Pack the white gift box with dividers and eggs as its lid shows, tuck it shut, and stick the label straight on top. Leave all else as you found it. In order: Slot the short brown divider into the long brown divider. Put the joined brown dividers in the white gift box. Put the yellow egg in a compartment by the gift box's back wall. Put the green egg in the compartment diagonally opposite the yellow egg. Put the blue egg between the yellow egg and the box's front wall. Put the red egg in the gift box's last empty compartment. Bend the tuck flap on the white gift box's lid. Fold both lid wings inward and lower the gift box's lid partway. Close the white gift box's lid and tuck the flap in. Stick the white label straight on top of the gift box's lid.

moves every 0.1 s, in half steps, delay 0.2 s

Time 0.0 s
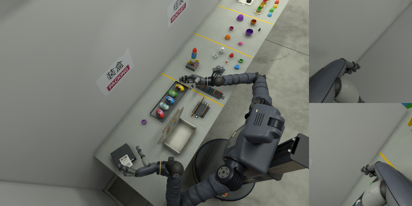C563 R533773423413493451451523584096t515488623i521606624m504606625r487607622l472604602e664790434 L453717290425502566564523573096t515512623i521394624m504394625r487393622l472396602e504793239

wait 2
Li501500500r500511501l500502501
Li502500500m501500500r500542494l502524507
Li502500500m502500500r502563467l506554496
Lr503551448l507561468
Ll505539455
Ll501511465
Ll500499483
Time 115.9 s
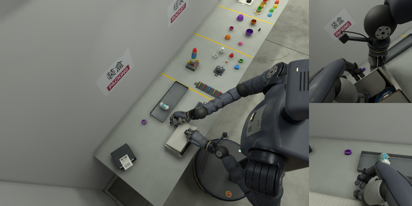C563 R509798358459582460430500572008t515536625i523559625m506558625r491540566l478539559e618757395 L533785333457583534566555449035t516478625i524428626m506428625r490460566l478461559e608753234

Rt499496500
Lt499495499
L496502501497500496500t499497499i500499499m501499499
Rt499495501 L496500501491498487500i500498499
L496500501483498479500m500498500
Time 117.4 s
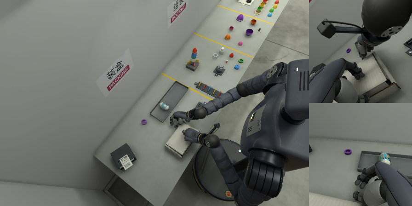C563 R509799357459582460430500572012t514531625i523559625m506558625r491540566l478539559e619757395 L534788332499600501580501439040t515480624i524426625m507424625r490459563l479460557e581762245

Rt501503499 L502516502491500487500t500502500i500501500m499500500r500501503l500501502e473502510
Lr500501503
Lr500500502l500500502
Lm500499500r500500501l500500501
hold
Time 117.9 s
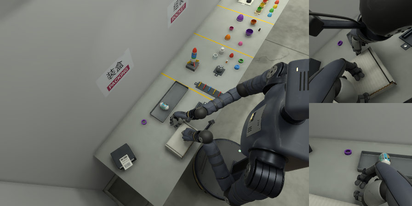C563 R509798357459582460430500572009t515535624i523559625m506558625r491540566l478539559e619757395 L534790332511599493579487440038t515480624i523426625m506427625r490460565l478461558e575762249

L505510497t500496500i500503500m501503500
R499492506 L505500497t500495500i500504500m500504500
R500484510 L503486495496502499500m500505500
R501480514 L495466495494508501500t500496500i500504500m500505500
R501478516 L484458491491516504500t500497500i500504500
R506472519500496502500 L459468478482528510500i500501500m500501500
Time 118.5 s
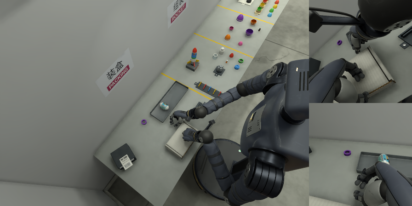C563 R509796359459582460430500572009t515535624i523559625m506558625r491540566l478539559e619757396 L534788331511599491578486439030t515476624i523430625m506431625r490460566l478461559e574763249

R512464520501490504500 L437482464474542513500t500498500m500501500r500500498l501499499
R527454523500482508500 L432492457469550517500t500499500i500499500r500499500l501500500
R543444522500474512500 L436498458467550517500t500498500i500501500m500501500r500500499l500500499
R557440519501470514500 L441502461469550517500t500499500i500499500r500500501l500500501
R560440516499466516500e556436583 L446502464469552517500t500498500i500501500m500501500r500500499l500499500
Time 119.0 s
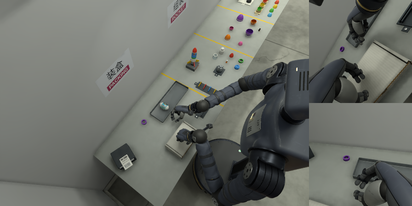C563 R513786364459580456424496564009t515535624i523559625m506558625r491540566l478539559e626751409 L520782322492594468555478420025t515473624i523432625m506434625r490460565l479461559e554758245

R560440516500466518500e553426581 L448504464469552519500t499501500i500502500m500499500r500500501l500500501
R558442515501470516500 L448504464469550519500m500499500
R551452510500476510500 L450506463469550517500
R540462508500482508500 L452506463469550517500
R524478505 L452506463469550517500
